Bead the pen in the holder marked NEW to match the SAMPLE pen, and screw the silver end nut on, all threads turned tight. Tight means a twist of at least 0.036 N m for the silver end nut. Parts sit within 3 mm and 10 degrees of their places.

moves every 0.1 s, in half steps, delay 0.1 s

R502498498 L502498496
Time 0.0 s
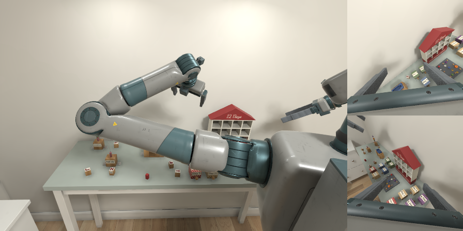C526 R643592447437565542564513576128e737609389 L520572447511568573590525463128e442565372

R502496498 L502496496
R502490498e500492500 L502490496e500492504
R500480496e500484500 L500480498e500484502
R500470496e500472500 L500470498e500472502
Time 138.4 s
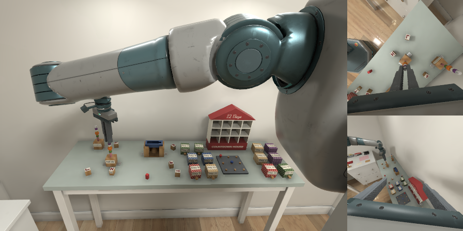C526 R611517438431565532551513585128e713534396 L422629435500600500433500574013e430531355

L502496498502642500500
L504498498502642500500
L504496498500642500500
L502498498500642500500
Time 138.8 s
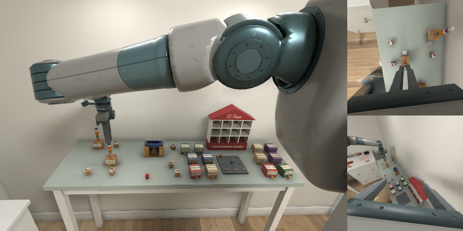C526 R611517438431565532551513585128e713534396 L422629434500600500508500600013e430531355

L502498498500642500500
L502498498502642500500
L502496496502642500500
L502496496502618500500
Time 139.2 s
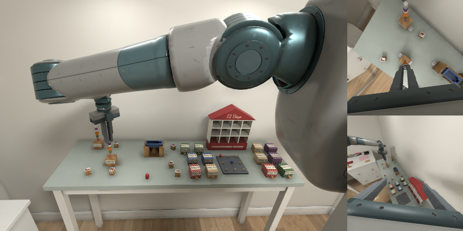C526 R611517438431565532551513585128e713534396 L422629435500600500579500562013e430530355

L502496496500574500500
hold
hold
hold
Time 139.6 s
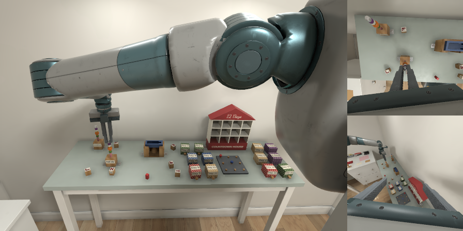C526 R611518438431565532551513585128e713534396 L422629434500600500597500523013e429530355

hold
L502496498500500500508
hold
hold
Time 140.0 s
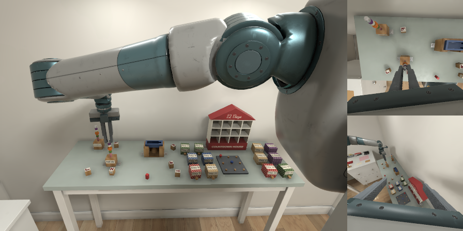C526 R611517438431565532551513585128e713534396 L422629435500600500597500523021e430530355

hold
L502498496500474500500
L502498496500432500500
L502498496500390500500
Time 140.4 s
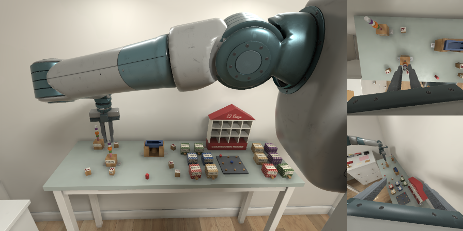C526 R611518438431565532551513585128e713534396 L422629435500600500596500530021e430530355

L502496498500368500500
L502496498500360500500
L502496498500358500500
L502498498500358500500e502502504
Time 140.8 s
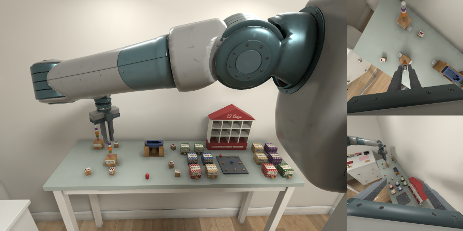C526 R611517438431565532551513585128e713534396 L422629435500600500550500586021e430531355

L502498496500358500500
L502496498500358502500
L502496496500358500500
L502496496500358500500
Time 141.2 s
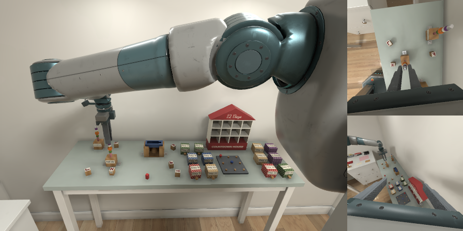C526 R611517438431565532551513585128e713534396 L422629435500600500471500596021e430530355

L502498496500358500500
L500496498500358500500
L502498498500358500500
L502496498500358500500
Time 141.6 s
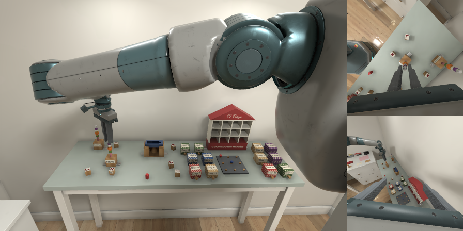C526 R611517438431565532551513585128e713534396 L422629434500600500410500544021e430531354

L502498498500358500500
L502498496500358500500
L502498496500358500500
L502496498500358500500
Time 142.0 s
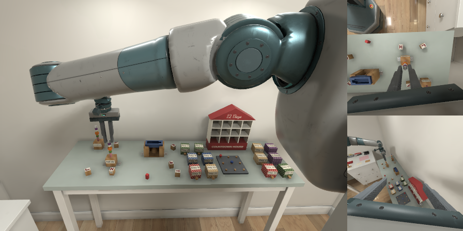C526 R611518438431565532551513585128e713534396 L422629434500600500407500464021e430532354

L502496498500358500500
L502496498500358500500
L502496496500358500500
L502496496500358500500
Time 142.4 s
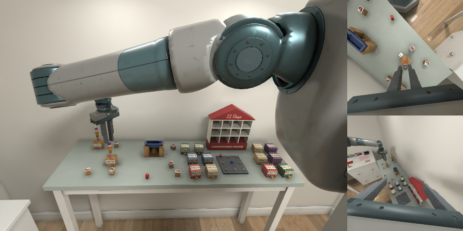C526 R611517438431565532551513585128e713534396 L422629435500600500473500404021e430533354

L502498496500358500500
L502498498500358500500
L502498498500358500500
L502496498500382500500
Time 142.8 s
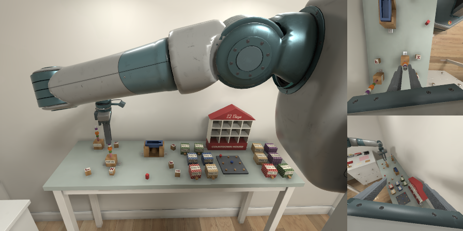C526 R611517438431565532551513585128e713534396 L422629434500600500544500410021e431535354

L500496498502426500500
hold
hold
L502496498500498500496
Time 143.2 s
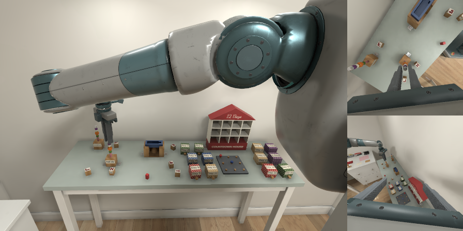C526 R611517438431565532551513585128e713534396 L422629435500600500577500436021e430535353

L502496498500500500500
L502496498500500500496
hold
L502498496500500500497
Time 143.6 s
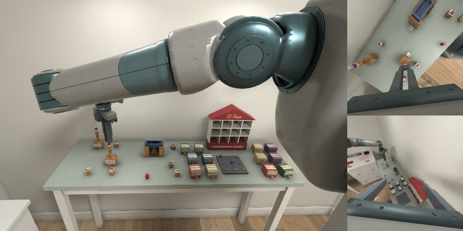C526 R611518438431565532551513585128e713534396 L422629435501600500577500436013e431536353

hold
L502498496500526500497
L502498496500568500497
L502498496500610500497
L502498498500632500497
